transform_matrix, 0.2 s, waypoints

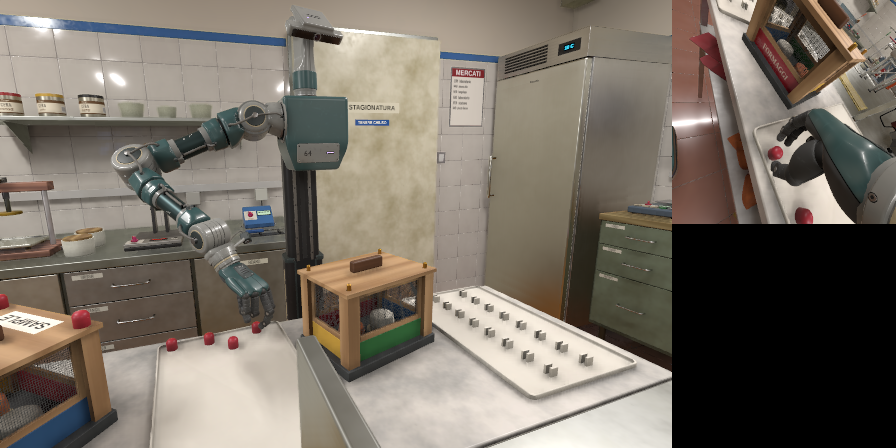R 384 -228 35, 0 0 -100, 71 71 0, 31, tips 15 24 124, 24 70 126, 6 70 126, -10 40 66, -22 39 59. Base. Camera 1166 -285 406, -93 31 -19, 32 95 -2
matrix: -0.709 0.705 -0.003 0.384 0.705 0.709 -0.001 -0.228 0.001 -0.002 -1.000 0.035; gripper: 0.031; thumb: 0.015 0.024 0.124; index: 0.024 0.070 0.126; middle: 0.006 0.070 0.126; ring: -0.010 0.040 0.066; little: -0.022 0.039 0.059
base: 0.000 0.000 0.000

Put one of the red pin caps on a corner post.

matrix: -0.709 0.705 -0.002 0.384 0.705 0.709 -0.002 -0.228 0.000 -0.003 -1.000 0.026; gripper: 0.032; thumb: 0.014 0.023 0.124; ring: -0.010 0.040 0.065; little: -0.022 0.039 0.060
